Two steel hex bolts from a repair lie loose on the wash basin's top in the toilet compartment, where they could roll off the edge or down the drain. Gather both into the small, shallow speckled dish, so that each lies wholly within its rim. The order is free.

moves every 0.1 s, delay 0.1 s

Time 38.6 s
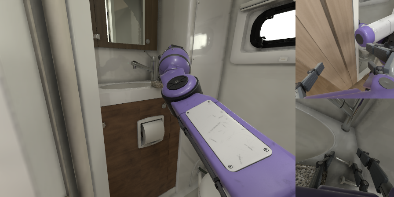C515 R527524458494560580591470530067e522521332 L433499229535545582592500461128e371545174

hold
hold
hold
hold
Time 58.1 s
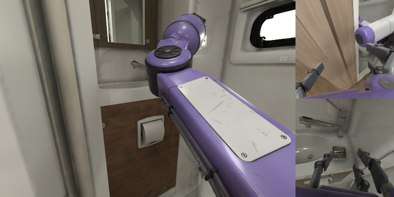C515 R534499438485557581598500519070e510504323 L433499229535545582592500461128e371545174

done
